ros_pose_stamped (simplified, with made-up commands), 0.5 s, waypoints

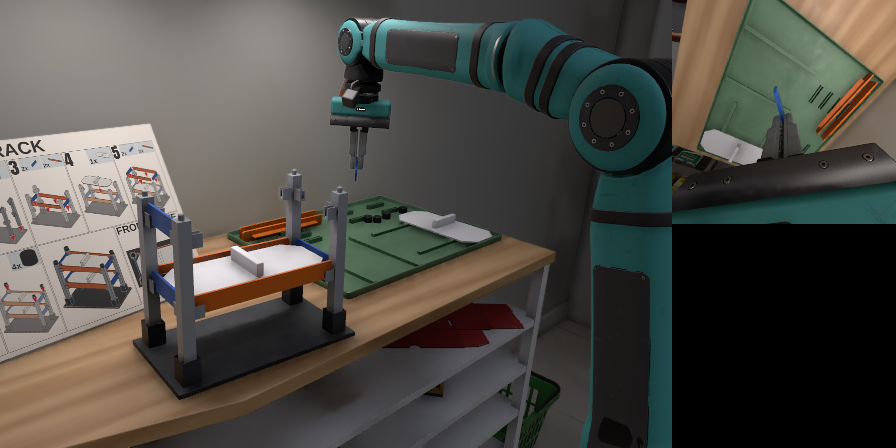R 591 -396 191, 2 -1 -100, 94 33 2, 3. Camera 220 653 446, 34 -88 -33, -93 -38 4
pose: {position: {x: 0.5910, y: -0.3958, z: 0.1912}, orientation: {x: 0.579, y: 0.815, z: 0.003, w: 0.012}}
gripper: {position: 0.0025}

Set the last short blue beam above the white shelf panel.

pose: {position: {x: 0.5405, y: -0.1779, z: 0.2490}, orientation: {x: 0.311, y: 0.950, z: 0.001, w: -0.002}}
gripper: {position: 0.0000}
